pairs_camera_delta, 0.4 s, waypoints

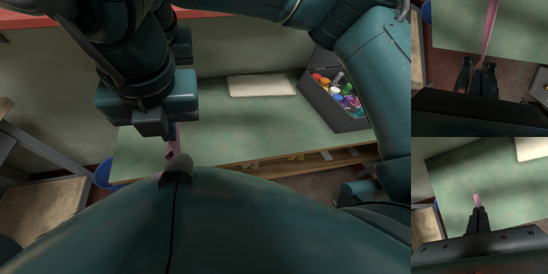R -84 -149 375, -3 22 98, 100 -8 5, 2. L -67 -6 272, -1 44 90, 100 -8 5, 2. Base. Head -8 55. Camera 458, 0 -57 -82

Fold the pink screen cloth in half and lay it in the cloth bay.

R: position x=+0 y=+0 z=+0 rotation rx=+0.1 ry=+0.0 rz=+0.0 grip=+2 | L: position x=+0 y=+0 z=+0 rotation rx=-0.1 ry=+0.0 rz=+0.0 grip=+2 | base forward=+3 left=-44 turn_left=+0.0 | head pan=-0.1 tilt=-0.1
